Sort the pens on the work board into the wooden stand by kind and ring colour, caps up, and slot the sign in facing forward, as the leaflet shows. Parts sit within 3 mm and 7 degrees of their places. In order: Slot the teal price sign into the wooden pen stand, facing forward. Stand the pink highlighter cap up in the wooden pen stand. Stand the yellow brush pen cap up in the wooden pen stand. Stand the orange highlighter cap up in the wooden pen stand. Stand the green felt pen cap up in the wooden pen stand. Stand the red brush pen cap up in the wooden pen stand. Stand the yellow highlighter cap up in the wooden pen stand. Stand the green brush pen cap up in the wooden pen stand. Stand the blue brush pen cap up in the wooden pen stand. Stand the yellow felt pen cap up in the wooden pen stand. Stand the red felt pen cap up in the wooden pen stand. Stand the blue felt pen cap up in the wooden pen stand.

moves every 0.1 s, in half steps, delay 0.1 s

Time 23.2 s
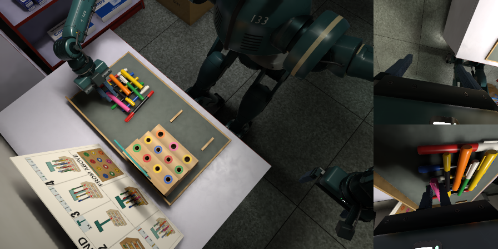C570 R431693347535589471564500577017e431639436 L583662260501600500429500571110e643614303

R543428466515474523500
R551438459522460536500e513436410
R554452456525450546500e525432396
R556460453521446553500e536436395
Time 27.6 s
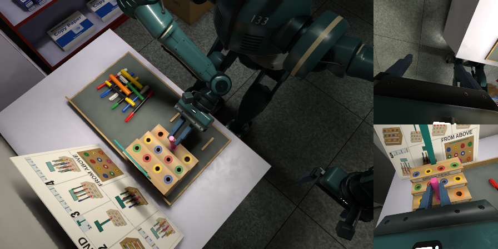C570 R487678300438546437429500570017e470612373 L583662259501600500429500571110e643614303

R500510500
R500508500
hold
hold
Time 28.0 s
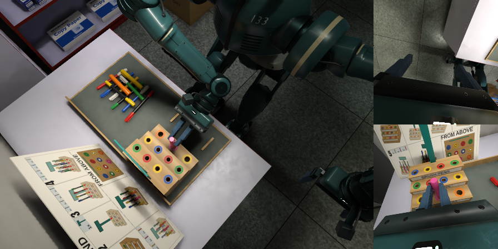C570 R487680300438546437429500570017e470613372 L583662259501600500429500571110e643614303

hold
R500500500502500501510
R500500500502500501507
hold
hold
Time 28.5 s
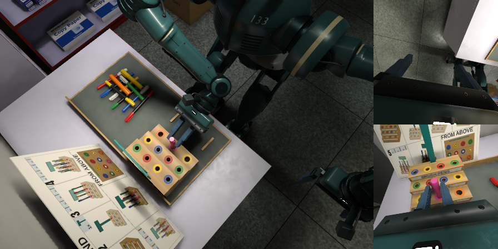C570 R487680300438547437429499570024e470613372 L583662259501600500429500571110e643614303

hold
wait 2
R508492512
R516484525501504498500
R513480544503528493500
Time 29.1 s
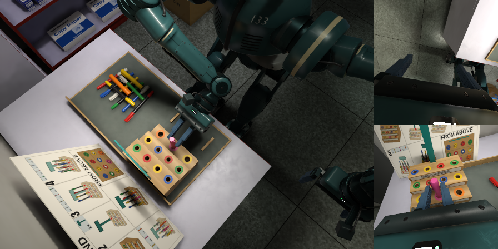C570 R488678303437547438430500571024e471611372 L583662259501600500429500571110e643614303

R508480558510556485500
R499486553513576477500
R487496541511588473500e524520476
R482502532508592471500e528508481
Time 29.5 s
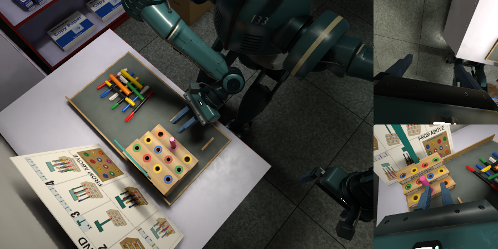C570 R488675313425560473467501594024e475613369 L583662260501600500429500571110e643614303

R484502526504590470500e524500489
R481500523495590471500e505508494
R478504521490590471500e492506501
R475506518486590473500e477506510
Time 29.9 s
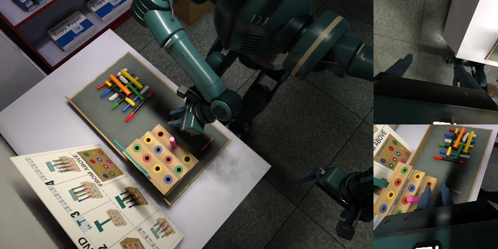C570 R483676319445579527544501590024e477614368 L583662259501600500429500571110e643614303

R476504517480590476500
R475504518478592480500
R473506517474590484500
R472506516470590489500
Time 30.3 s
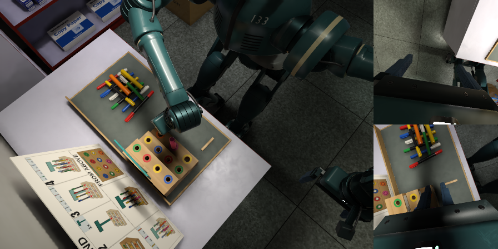C570 R478677322478590538588501547024e465616374 L583662259501600500429500571110e643614303

R471508517469590493500
R471508517470592499500
R471506517471592505500
R471506517471592510500
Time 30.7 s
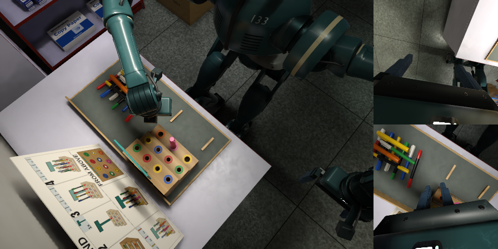C570 R471678327505598518596501471024e450614389 L583662259501600500429500571110e643614303

R471506517475592516500
R469508519478592521500
R471508520480590525500
R471508520484590526500
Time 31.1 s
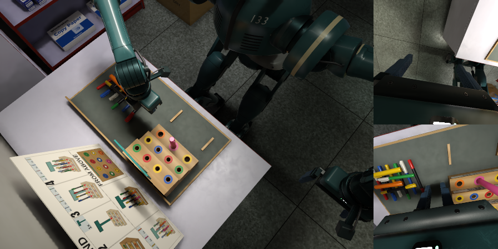C570 R465680330498600500561501421024e446607402 L583662259501600500429500571110e643614303

R471508520490592528500
R472510521495592532500
R472510521499590533500
R471512523506588531500
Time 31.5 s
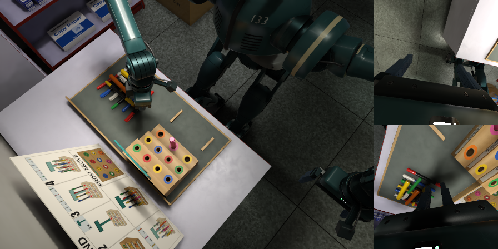C570 R458682335472596504488501401024e452600399 L583662260501600500429500571110e643614303

R470514525510586529500
R469520526510572523500
R469524526510554516500
R474524520507530508500e490526487
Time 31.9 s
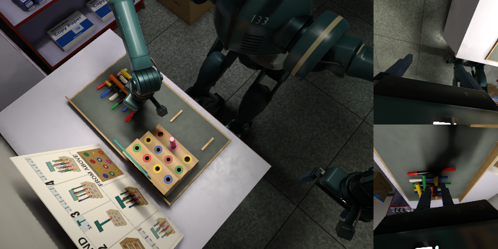C570 R451686341465589529437500422024e457602390 L583662259501600500429500571110e643614303

R484518513503510503500e482524501
R494512508
R497506503
hold
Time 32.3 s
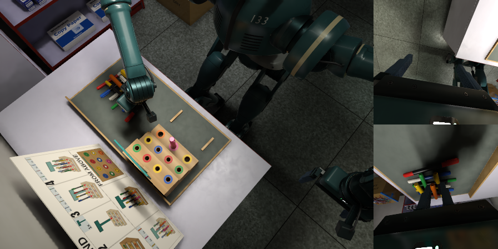C570 R449689343465588531434501425024e455605390 L583662259501600500429500571110e643614303

hold
hold
R494508501499500502500
R487518503
R487526507e482524503
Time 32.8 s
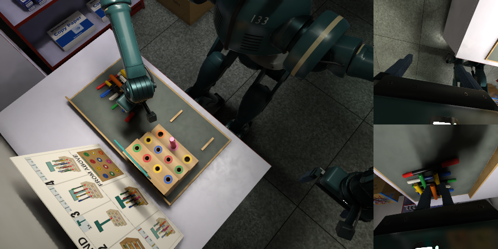C570 R447691343465588531434500425024e454606390 L583662259501600500429500571110e643614303

R487528507e475530508
R488526508e482524506
R492520507
R496514505
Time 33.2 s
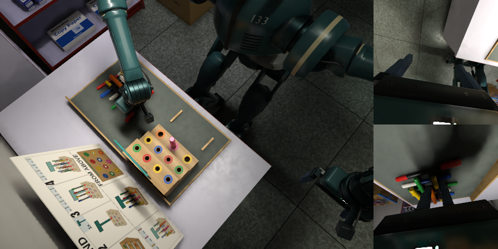C570 R445696345465588531434500425024e450611391 L583663260501600500429500571110e643614303

R496510505
hold
hold
hold
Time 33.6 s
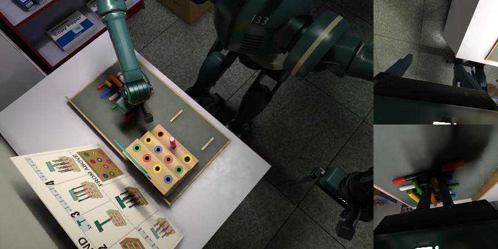C570 R445698345465588531434500425024e450611392 L583662259501600500429500571110e643614303

R498500499500500500476
hold
R500500500
hold
hold
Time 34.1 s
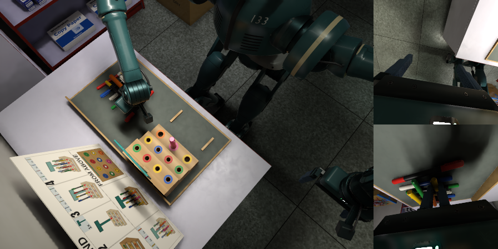C570 R444698345465588531434500425013e450611392 L583662259501600500429500571110e643614303

hold
R502490501
R502476501
R509452508497490497500
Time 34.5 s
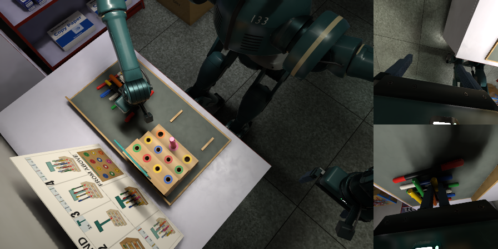C570 R445694346465589530435500424013e450610392 L583662259501600500429500571110e643614303

R522424520493472492500
R530416529493448484500
R535428530490426474500
R535444520491414470500
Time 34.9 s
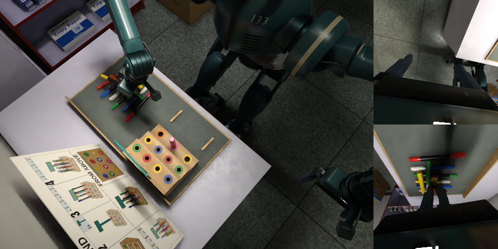C570 R451679351467594512467500406013e446600411 L583663259501600500429500571110e643614303

R533452504495410468500
R531456484501410467500
R526462467506410467500e485522506
R524466458512410469500e494520472
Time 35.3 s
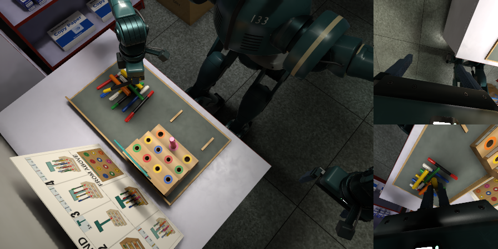C570 R457669349489599497534501406013e441604421 L583662260501600500429500571110e643614303

R523468452515410471500e501520444
R521470448519408477500
R519474448524408480500
R519476448527408486500
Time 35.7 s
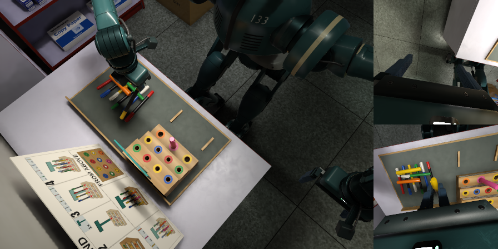C570 R463662336507599515591500458013e444608405 L583662260501600500429500571110e643614303

R517478447529410490500
R516480449529410495500e584492390
R514480447530410501500e602486400
R511476448529408508500e603498411
